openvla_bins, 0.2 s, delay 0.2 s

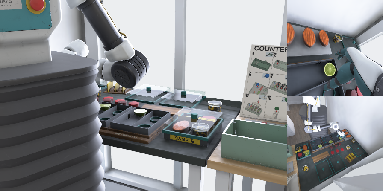R -306 -8 1344, 1 96 29, -38 -26 89, 96, tips 15 -11 123, 23 104 125, 4 96 126, -10 40 66, -21 39 60. Base. Camera 439, -2 -96 -28

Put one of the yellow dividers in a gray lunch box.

133 124 136 129 123 124 233 128 134 129 128 118 128 128 120 127 128 128 128 128 128 128 128 128 128
